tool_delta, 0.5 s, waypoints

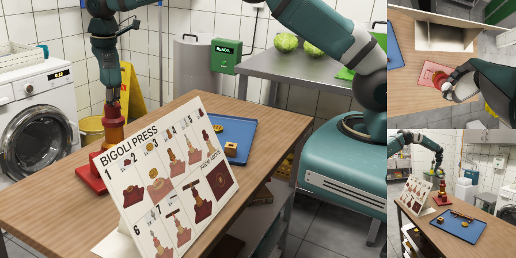R -210 349 931, -18 79 58, 21 61 -76, 25, tips 15 27 124, 21 66 125, 4 68 125. Base. Camera 617, 1 44 90, 100 -3 0

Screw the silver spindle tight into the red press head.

R493497503500575608483t502519495i499489496m501492498 B500500500
